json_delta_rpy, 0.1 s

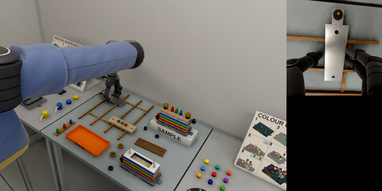R 892 74 28, 2 1 -100, 100 1 2, 59, tips 0 -41 176, 15 40 178, -15 40 178. Base. Camera -131 -750 948, 72 41 -56, 54 -84 7

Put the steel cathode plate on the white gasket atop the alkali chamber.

{"arm": {"position": {"x": -5.6, "y": -0.1, "z": 0.1}}}
